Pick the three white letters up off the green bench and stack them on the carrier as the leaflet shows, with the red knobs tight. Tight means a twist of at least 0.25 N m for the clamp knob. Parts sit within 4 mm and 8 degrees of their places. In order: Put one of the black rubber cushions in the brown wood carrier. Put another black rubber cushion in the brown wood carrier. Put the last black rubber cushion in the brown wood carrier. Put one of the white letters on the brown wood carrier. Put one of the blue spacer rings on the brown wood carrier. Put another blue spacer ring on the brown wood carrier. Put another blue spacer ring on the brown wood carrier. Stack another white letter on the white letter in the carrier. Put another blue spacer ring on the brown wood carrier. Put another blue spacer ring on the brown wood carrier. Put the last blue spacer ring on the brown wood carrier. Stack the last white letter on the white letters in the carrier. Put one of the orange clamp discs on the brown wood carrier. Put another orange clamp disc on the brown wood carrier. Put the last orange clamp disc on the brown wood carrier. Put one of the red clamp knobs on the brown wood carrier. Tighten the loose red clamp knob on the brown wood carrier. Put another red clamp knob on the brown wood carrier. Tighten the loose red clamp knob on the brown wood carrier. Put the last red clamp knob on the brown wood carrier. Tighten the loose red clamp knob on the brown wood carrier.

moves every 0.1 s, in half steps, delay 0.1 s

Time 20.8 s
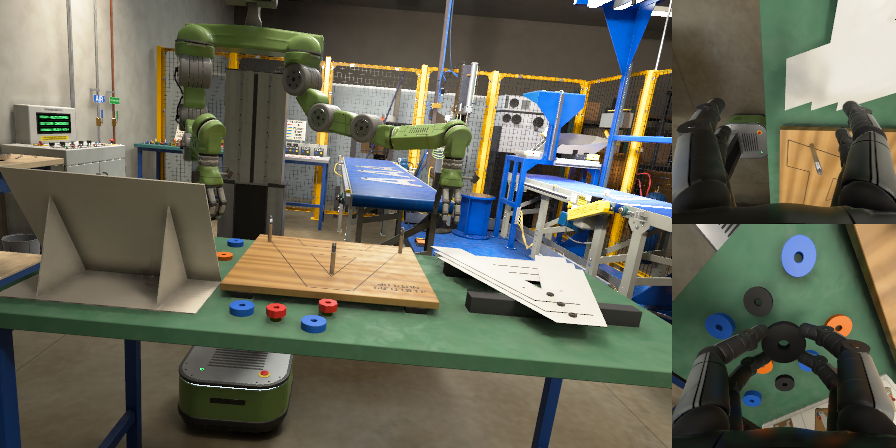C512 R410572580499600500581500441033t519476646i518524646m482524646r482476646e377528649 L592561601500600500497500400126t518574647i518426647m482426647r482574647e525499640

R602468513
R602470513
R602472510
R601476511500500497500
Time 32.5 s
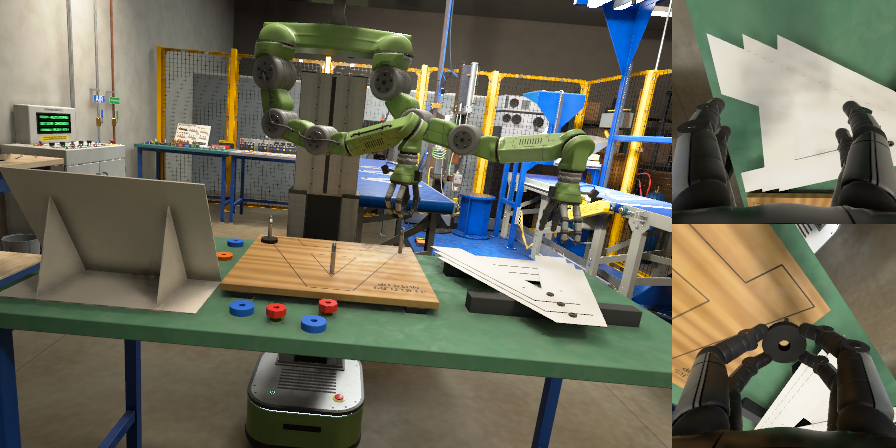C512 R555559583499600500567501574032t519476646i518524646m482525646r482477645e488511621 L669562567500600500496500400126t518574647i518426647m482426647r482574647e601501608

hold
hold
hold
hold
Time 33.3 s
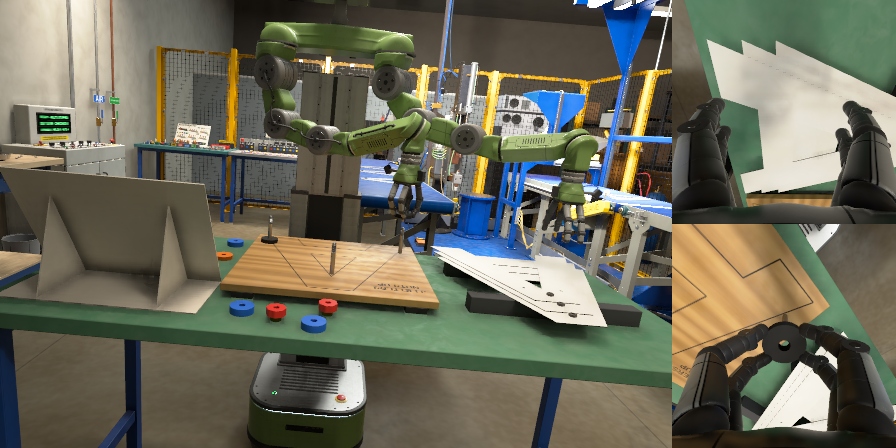C512 R556559583499600500567501574032t519476646i518524646m482525646r482477645e489511620 L670561567500600500496500400126t518574647i518426647m482426647r482574647e603500607

hold
R498506503
R502516501500500497500
R502520501
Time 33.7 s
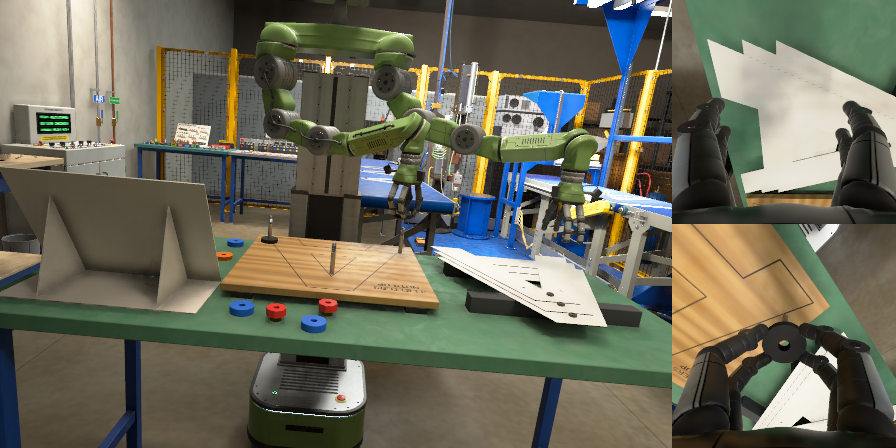C512 R556560583499600500567501574032t519476646i518524646m482525646r482477645e489512620 L669561567500600500496500400126t518574647i518426647m482426647r482574647e603500607

R500520503
R498512503
hold
hold
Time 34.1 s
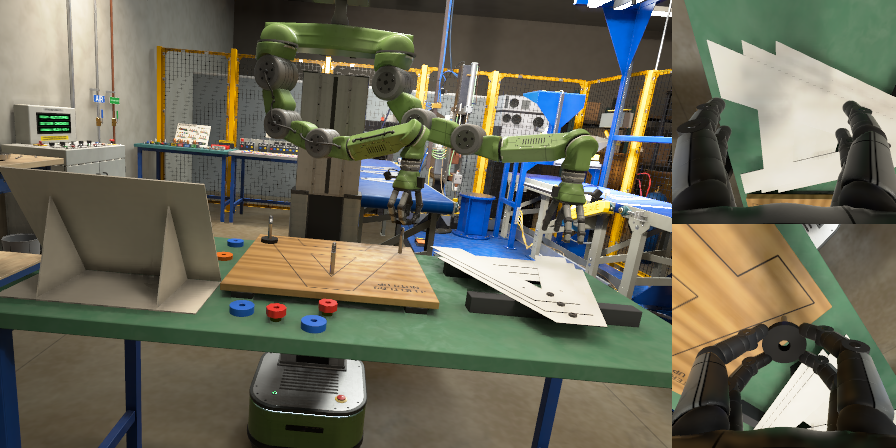C512 R556564583500600500567500574032t519476646i518524646m482525646r482477645e489514620 L670561567500600500496500400126t518574647i518426647m482426647r482574647e603500607

hold
hold
hold
R500510500
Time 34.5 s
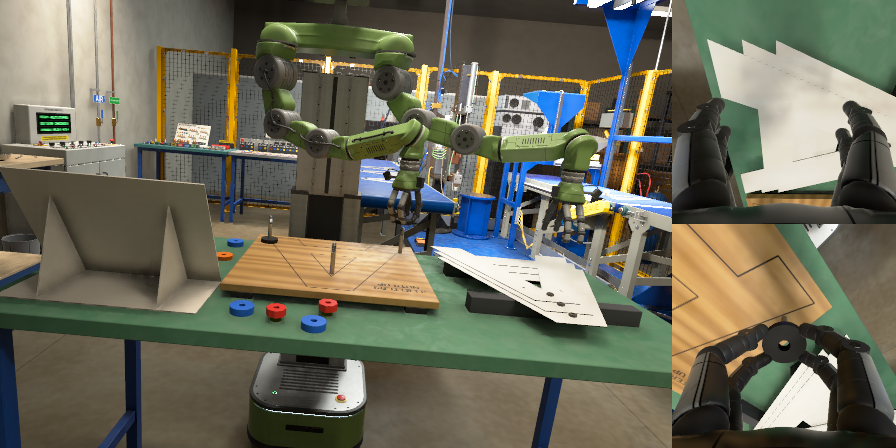C512 R556564583500600500567500574032t519476646i518524646m482525646r482477645e489514620 L670561567500600500496500400126t518574647i518426647m482426647r482574647e603500607

R500522500
R499530502
R499534502
R499538502
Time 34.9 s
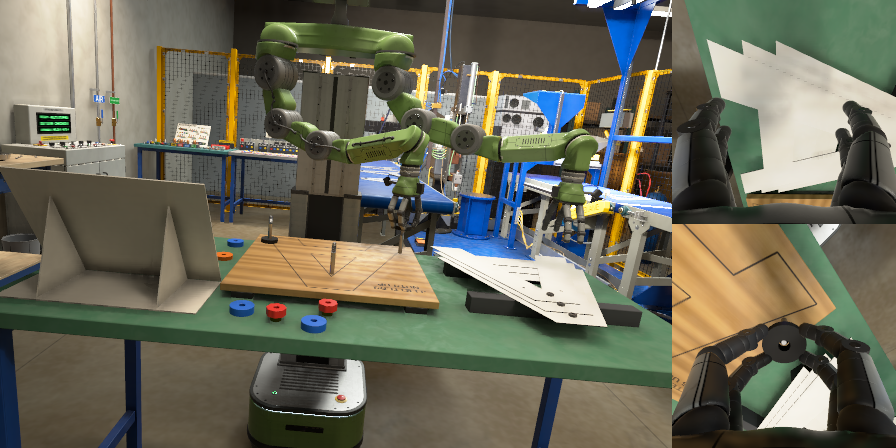C512 R557569583500600500567500574032t519476646i518524646m482525646r482477645e489515620 L670561567500600500496500400126t518574647i518426647m482426647r482574647e603500607

R496544502
R496558502
R495578503t500508498i500489497m500488497r500511497
R496578502t500509498i500486496m500487497r500512497
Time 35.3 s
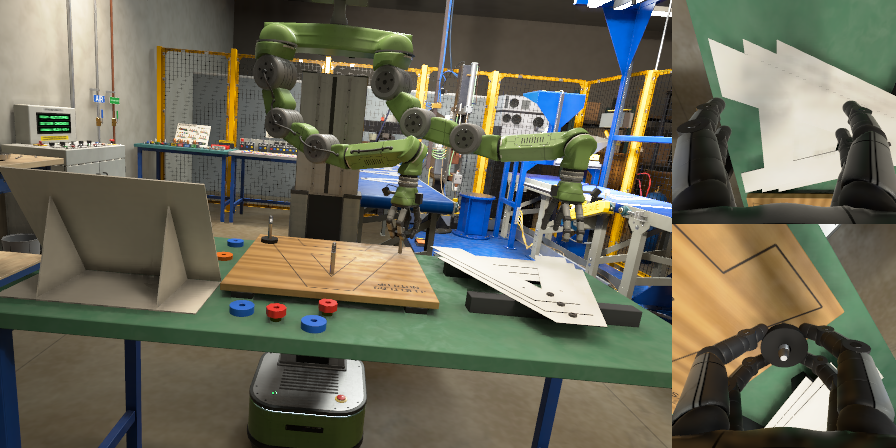C512 R556579583500600499567500574032t519476645i518524646m482523645r482478645e489518620 L669561567500600500496500400126t518574647i518426647m482426647r482574647e603500607

R499544502t500510497i500484495m500484495r500514496
R498516503t499511497i500483495r500515496
Rr500515495
hold
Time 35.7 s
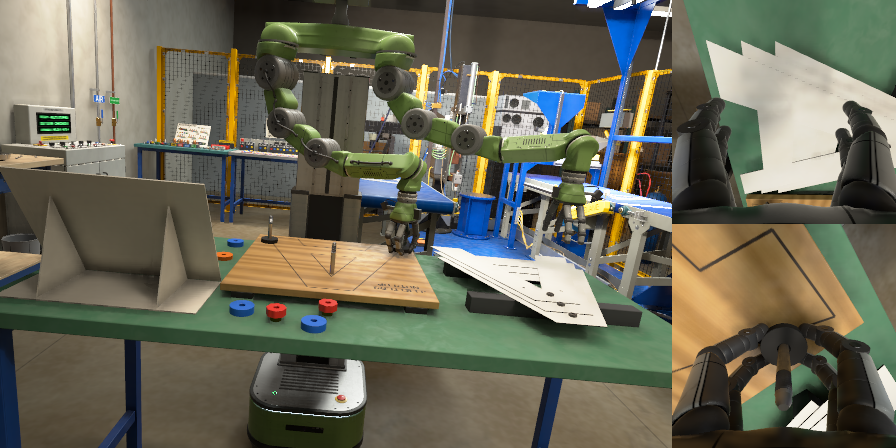C512 R557588583500600500567500574031t519476646i518523645m482522645r482478645e489521621 L670562567500600500496500400126t518574647i518426647m482426647r482574647e603500607

Rt499507498i500490498m500491498r500510498
Rt499505498i500492498m500493498r500507498
R499500502t500502499i500497499m500497499r500503499
Rt500499500i500500499m500500499r500500499
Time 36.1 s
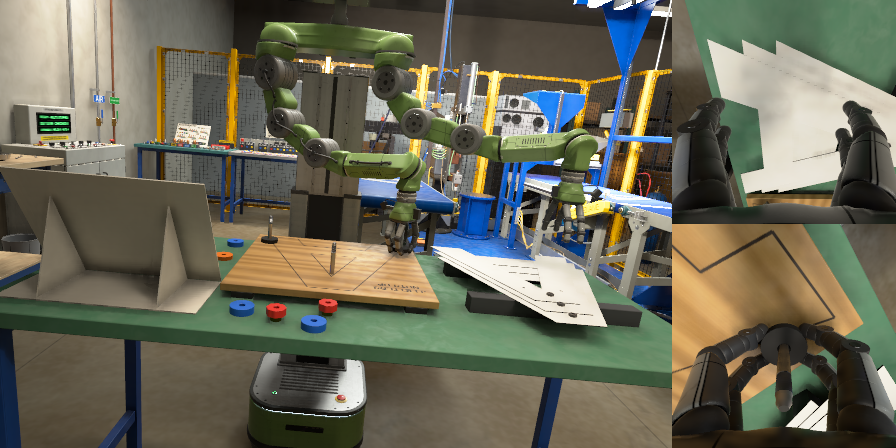C512 R556588583500600500567500574032t519475646i518524646m482523646r482478645e488522621 L670561567500600500496500400126t518574647i518426647m482426647r482574647e603500607

Rt500499500i500501500m500501500r500499500
Rt500498500i500502500m500502500r500498500
Rt500497500i500502500m500502500r500498500
Rt500494500i500506500m500506500r500493500
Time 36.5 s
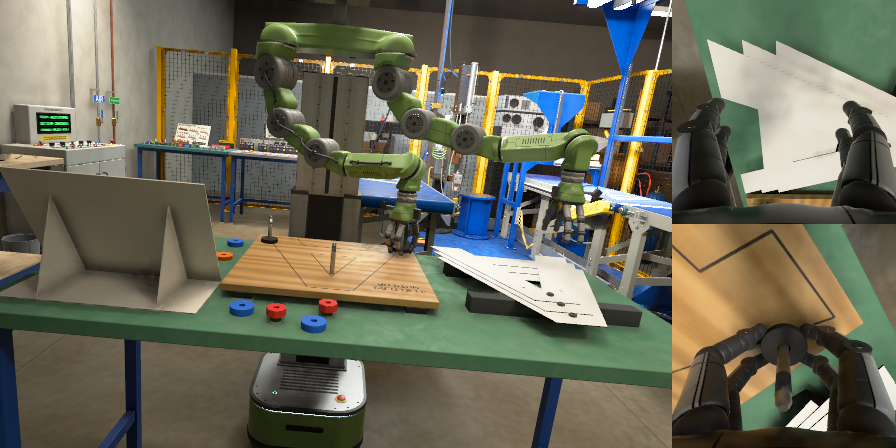C512 R557588583500600500567500574036t519474646i518526646m482525646r482475645e488522621 L670561567500600500496500400126t518574647i518426647m482426647r482574647e603500607

Rt499487501i500514501m500514501r500486501
Rt499479500i500522501m500519501r500481501
Rt499479500i500522500m500518501r500486501
Rt500492500i500519499m500515500
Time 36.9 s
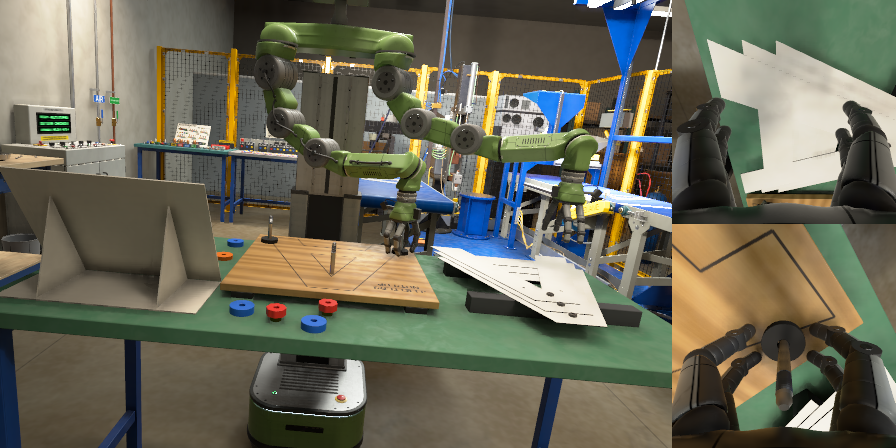C512 R557587583500600500567500574067t519457646i518540646m482539646r482461646e488521621 L670561567500600500496500400126t518574647i518426647m482426647r482574647e603500607

Rt500502500i500512499m500510499
Ri500498500r500498500
Ri500492501m500501500
Ri500491501m500495500r500498500
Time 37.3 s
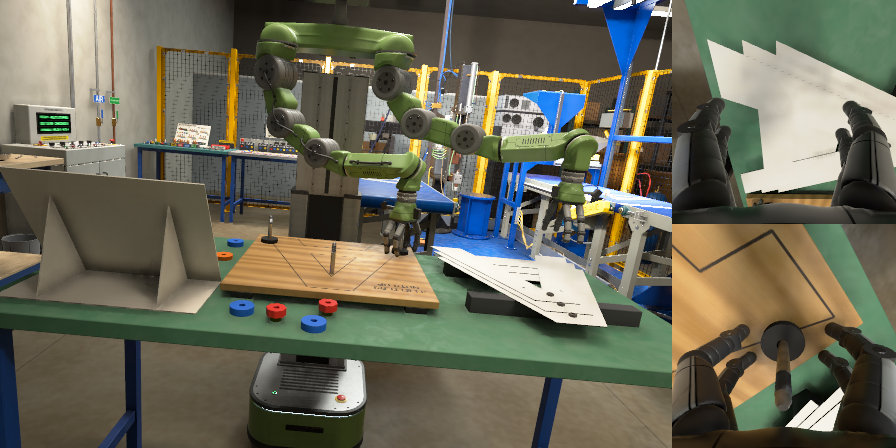C512 R557587583500600500567500574081t518455646i518552646m482551646r482457646e488522621 L670561567500600500496500400126t518574647i518426647m482426647r482574647e603500607

Rm500494501r500497501
Ri500495501
Ri500495500
Ri500496500
R497500500
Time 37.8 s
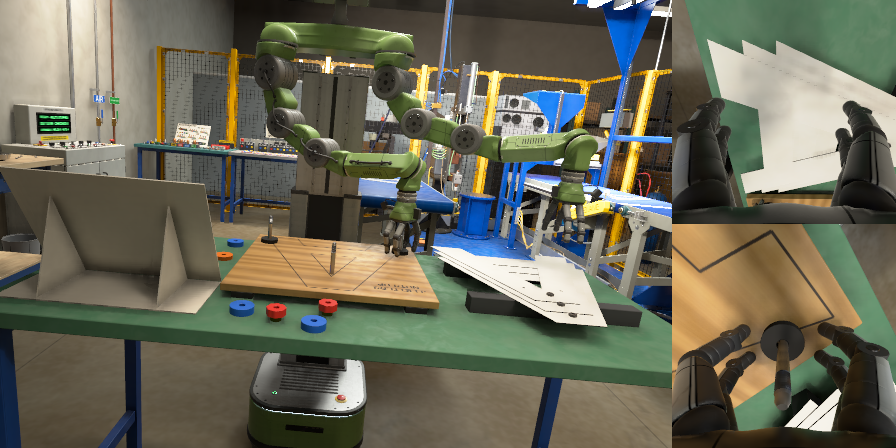C512 R557587583500600500567500574073t518455646i518545647m482545647r482456647e488521621 L670561567500600500496500400126t518574647i518426647m482426647r482574647e603500607

R497488500i500499500r500498500
R496472502i500501500m500499500
R497444500r500500499
R498422503r500501500
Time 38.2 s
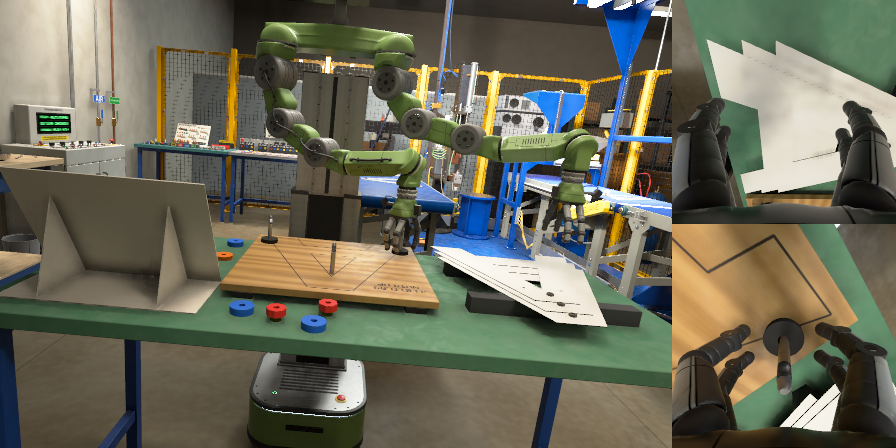C512 R556583583500600500567500574072t518455646i518543647m482545647r482454647e488521621 L670561567500600500496500400126t518574647i518426647m482426647r482574647e603500607

R498410503500502500500
R492414501r500501500
R475436496502504501500
R453466491502504501500
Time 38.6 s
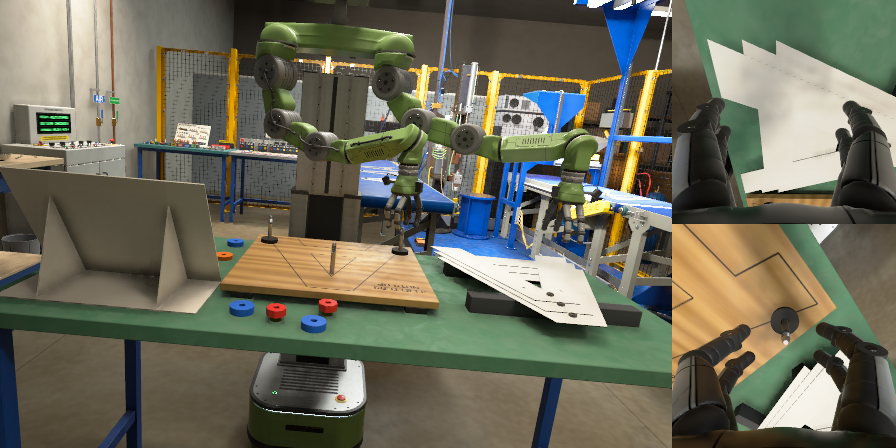C512 R555566582501600499568500573073t518455646i518544646m482544647r482455647e488516621 L670561567500600500496500400126t518574647i518426647m482426647r482574647e603500607

R427486485500506503500
R405498481500508503500
R394504479500508500500
R389508478500508500500
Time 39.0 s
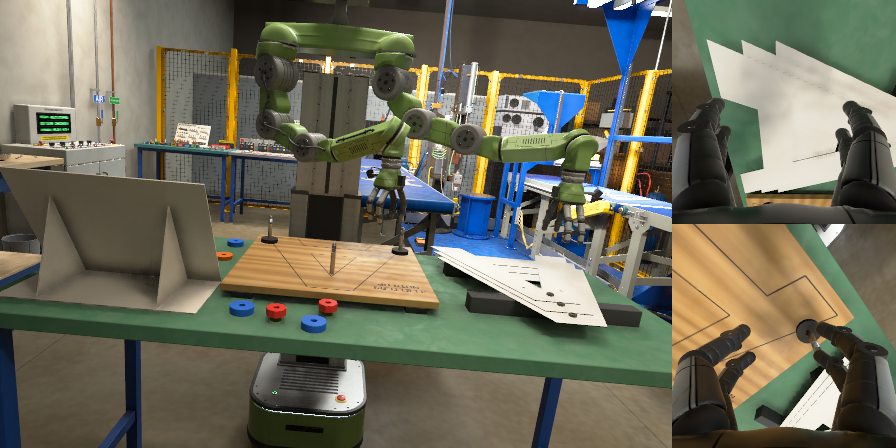C512 R539563578501600500572500570073t518455646i518544646m482544647r482456647e479518622 L670561567500600500496500400126t518574647i518426647m482426647r482574647e603500607

R391510479500508503500
R394510479500510503500e445502518 Le503500500
R393510476500510503500
R391512477500508503500
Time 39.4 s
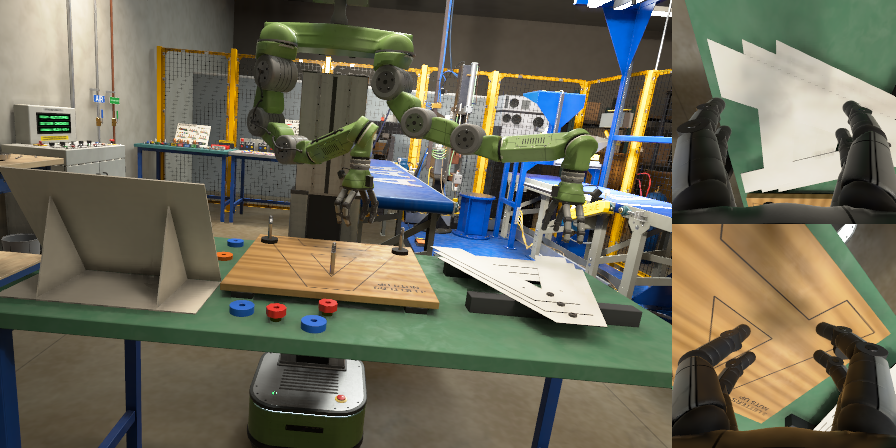C512 R513565572501600500577499564073t518455646i518544646m482544647r482456647e461522627 L670561567500600500496500400126t518574647i518426647m482426647r482574647e603500607

R391512477500508503500
R391512477500510503500
R392512478499510502500
R392512478499508502500
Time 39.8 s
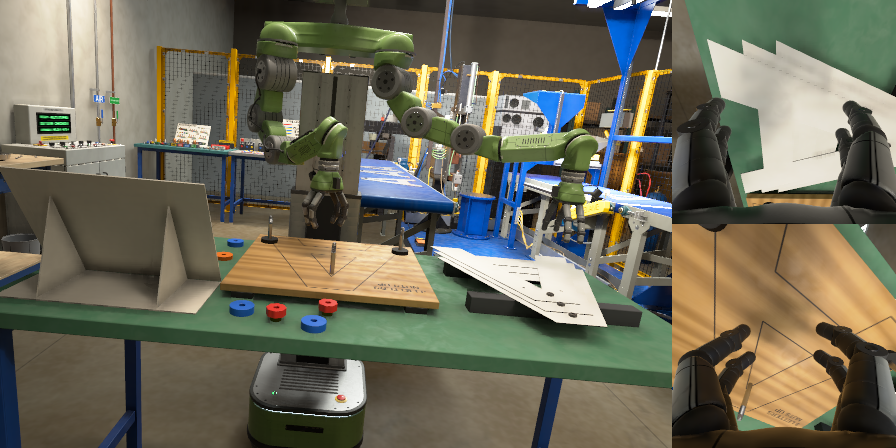C512 R493568567501600500580499560073t518455646i518544646m482544647r482456647e454523631 L670561567500600500496500400126t518574647i518426647m482426647r482574647e603500607

R392512478500508503500
R392512478500510503500
R391512479499510502500
R391512479499508502500
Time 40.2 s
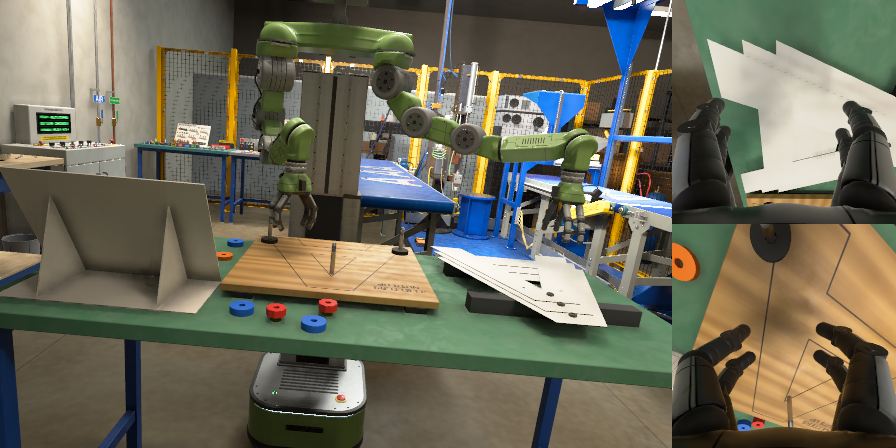C512 R471570562501600500584499554073t518455646i518544646m482544647r482456647e448524634 L670561567500600500496500400126t518574647i518426647m482426647r482574647e603500607

R389512478500508503500
R391512479500508503500
R391514479499510502500
R390514481499510502500
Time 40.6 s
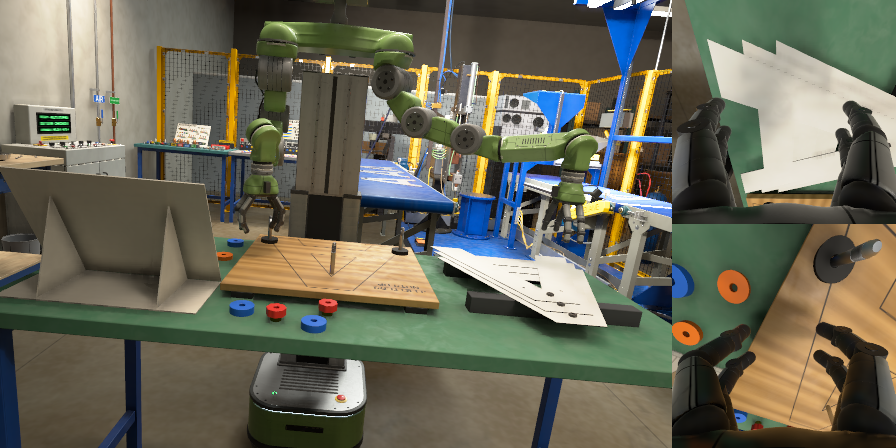C512 R445574556501600500588499548073t518455646i518544646m482544647r482456647e444525632 L670561567500600500496500400126t518574647i518426647m482426647r482574647e603500607

R388512483499508502500
R390512484499508502500e478492473 Le501500498
R391512482499510502500
R390512481500510503500
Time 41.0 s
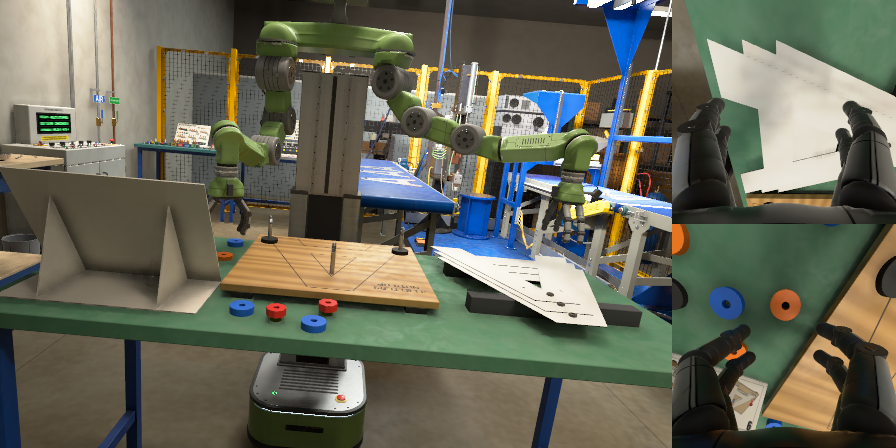C512 R425576553501600500590499543073t518455646i518544646m482544647r482456647e441524628 L669561567500600500496500400126t518574647i518426647m482426647r482574647e603501607

R388512483500508503500
R390512484499508502500
R390512484499510502500
R390512484498508503500
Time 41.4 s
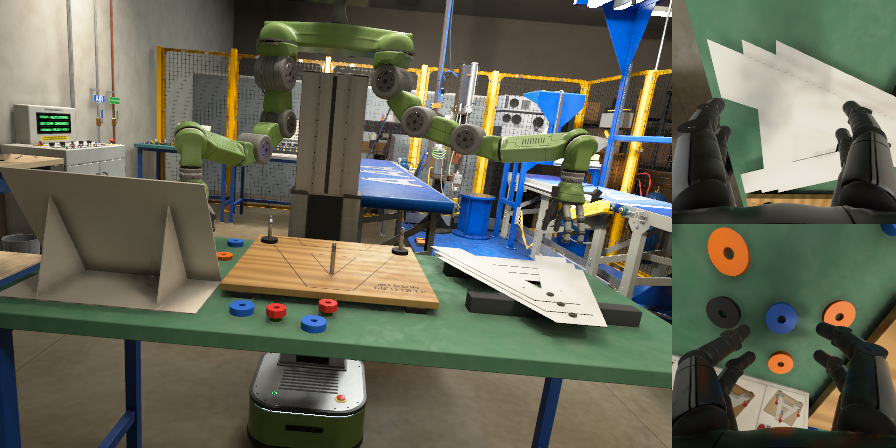C512 R399579548501600501593499536073t518455646i518544646m482544647r482456647e431522617 L670561567500600500496500400126t518574647i518426647m482426647r482574647e603501607

R397514484498506503500
R412516489499506502500
R439518493
R467518497499502502500
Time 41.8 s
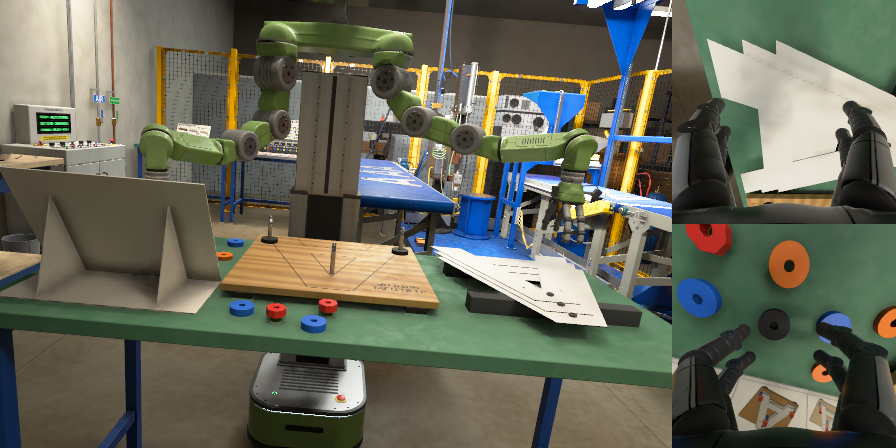C512 R381583545501600501595499532073t518455646i518544646m482544647r482456647e422520610 L669561567500600500496500400126t518574647i518426647m482426647r482574647e603501607

R487512500
hold
hold
hold
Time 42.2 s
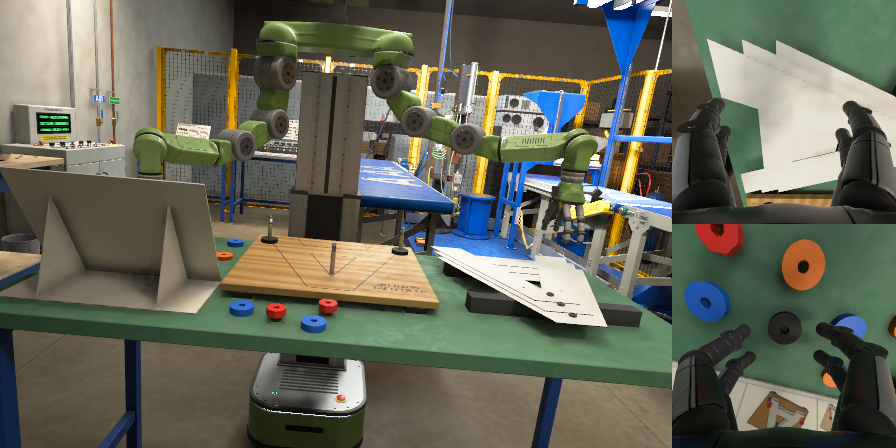C512 R380585544500600500595500532073t518455646i518544646m482544647r482456647e421520610 L670561567500600500496500400126t518574647i518426647m482426647r482574647e603501607

R499510502t500503500i500497500m500497500r500503500
R499524502t500509500i500491500m500492500r500508500
R498540503t500512500i500488500m500488500r500512500
R498548503t500512500i500488500m500488500r500512500
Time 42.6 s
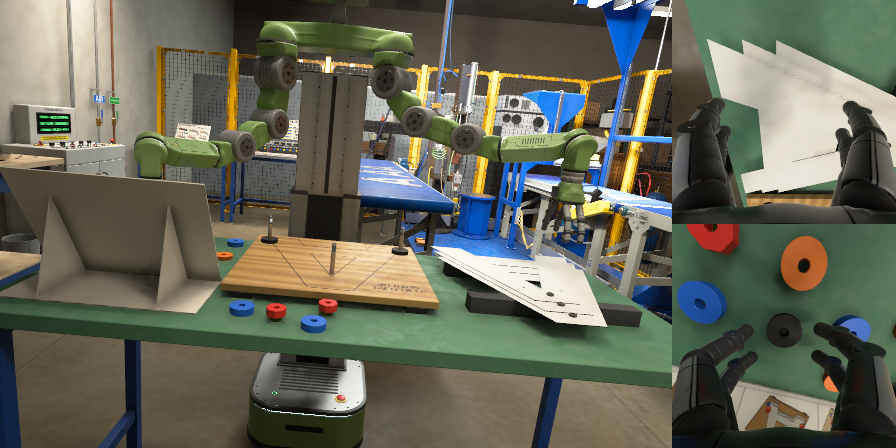C512 R380588544500600500595500532062t518461646i518539647m482540647r482460647e421521609 L670561567500600500496500400126t518574647i518426647m482426647r482574647e603501607

R499542504t500512500i500488500m500488500r500512500
R499530504t500502500i500498500m500498500r500502500
R499514502t500505499i500492498m500492498r500508498
Rt500509497i500485496m500485496r500515496
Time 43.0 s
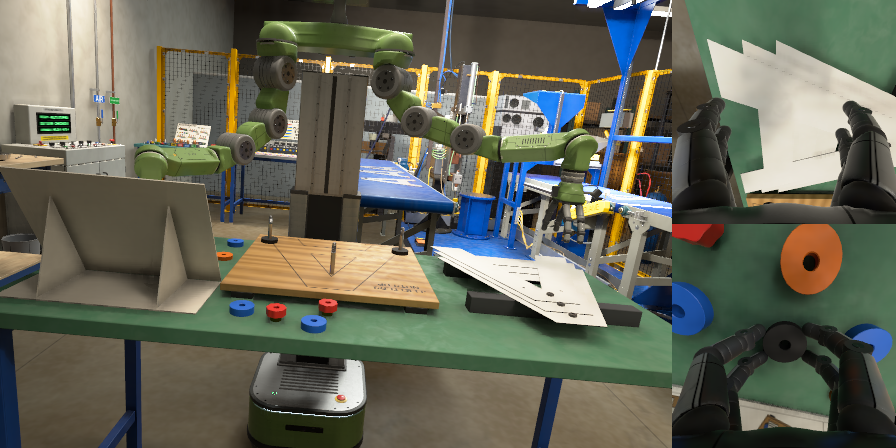C512 R380596545500600500595500532041t518471646i518528646m482529646r482471646e421523609 L670561567500600500496500400126t518574647i518426647m482426647r482574647e603501607

Rt500515496i500479494m500478494r500521494
Rm500482495
hold
hold
hold
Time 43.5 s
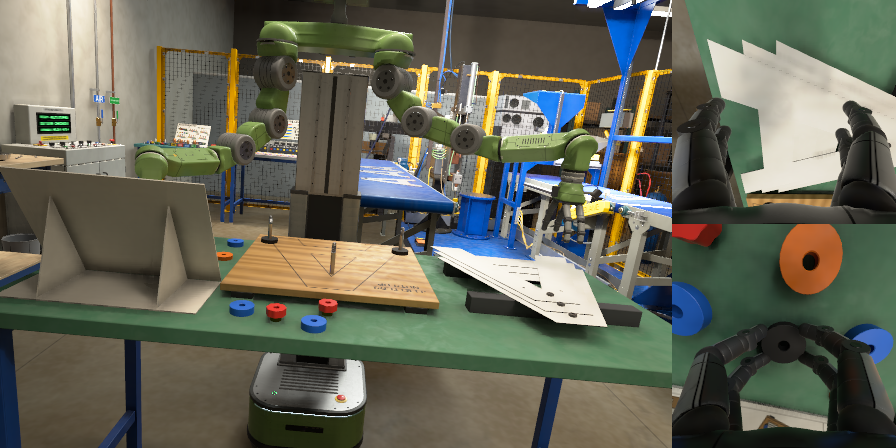C512 R380596545500600500595500532033t519475645i518524645m482524645r482476645e421523609 L670561567500600500496500400126t518574647i518426647m482426647r482574647e603501607

R498490503
R498476503
R503454500
R514442498
R539448496
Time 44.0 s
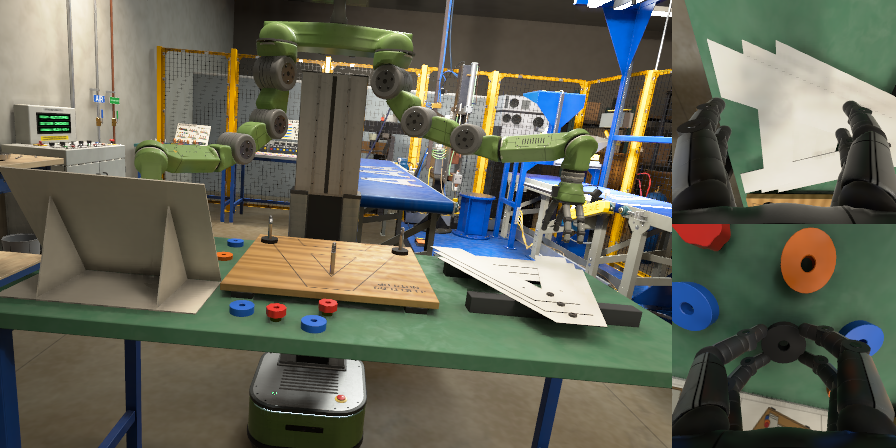C512 R380591544500600500595500532033t519475645i518524645m482524645r482476645e421522610 L669561567500600500496500400126t518574647i518426647m482426647r482574647e603501607

R567464490
R588476483
R597478481
R600480480
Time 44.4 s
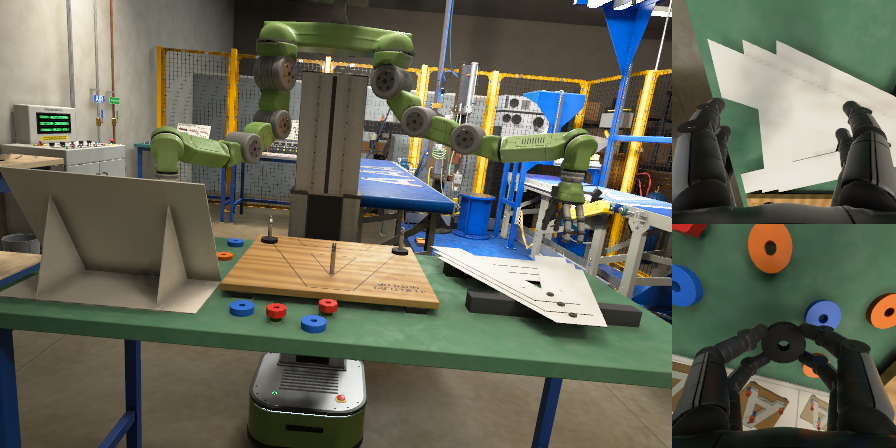C512 R396582542499600500595501532033t519475645i518524645m482524645r482476645e429522612 L670561567500600500496500400126t518574647i518426647m482426647r482574647e603501607

R603480480
R603478480
R602478481
R602478481
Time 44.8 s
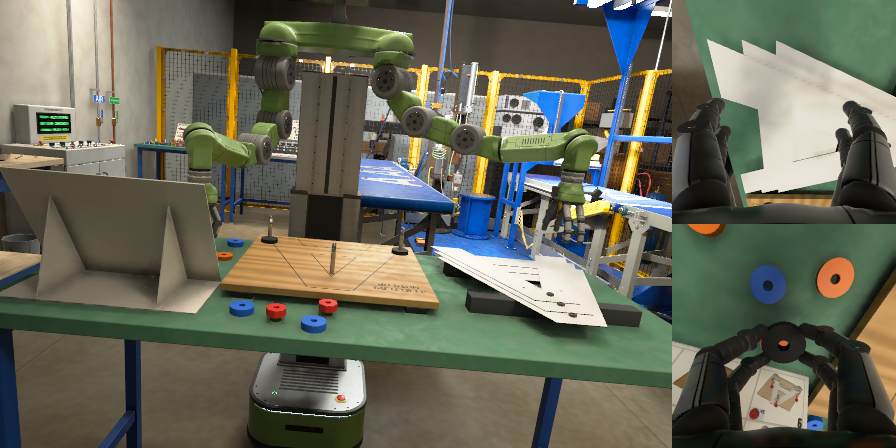C512 R416578538499600500595501532033t519475645i518524645m482524645r482476645e435523612 L670561567500600500496500400126t518574647i518426647m482426647r482574647e603501607

R603478480
R601478479
R603478480
R603478480
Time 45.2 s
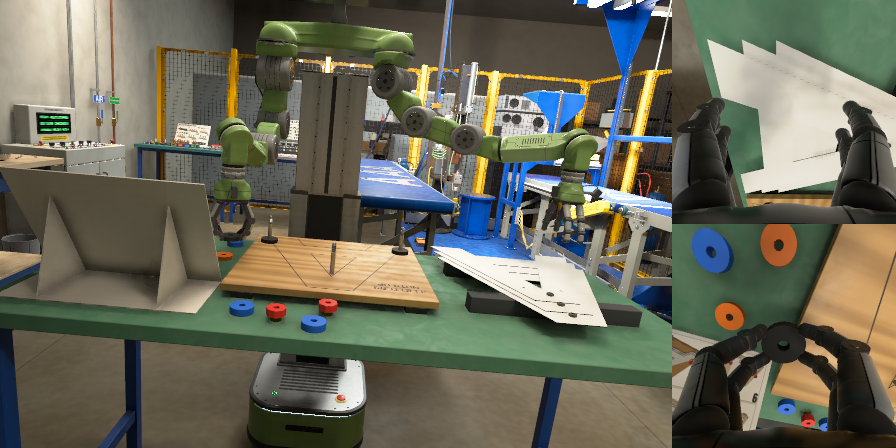C512 R441573533499600500595501532033t519475645i518524645m482524645r482476645e444521609 L670561567500600500496500400126t518574647i518426647m482426647r482574647e603501607

R602478481498500499500
R602480481
R602478481
R602478481
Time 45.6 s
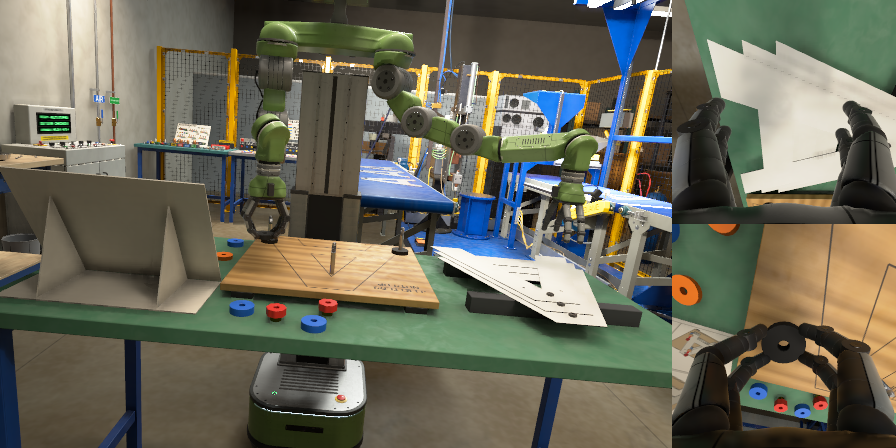C512 R461569529499600500595501532033t519475645i518524645m482524645r482476645e450519605 L670561567500600500496500400126t518574647i518426647m482426647r482574647e603501607

R600478480
R603478480
R602480481
R593484482
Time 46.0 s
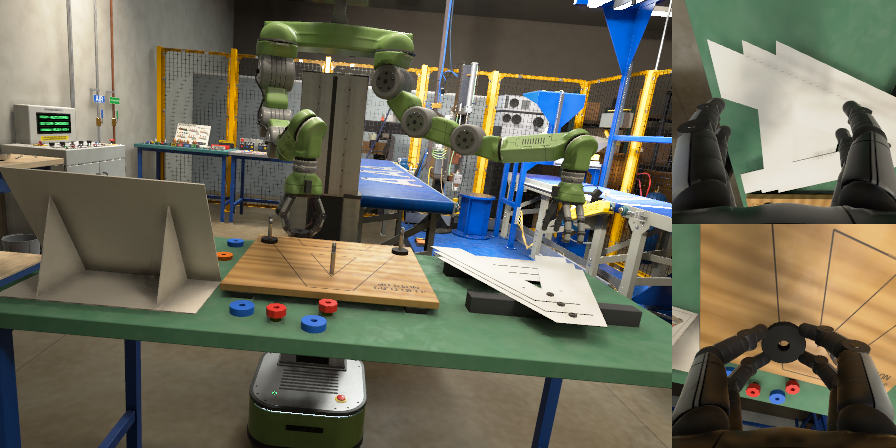C512 R487564524499600500595501532033t519475645i518524645m482524645r482476645e463513595 L670561567500600500496500400126t518574647i518426647m482426647r482574647e603501607

R581488485
R556498491
R532506495
R510506500
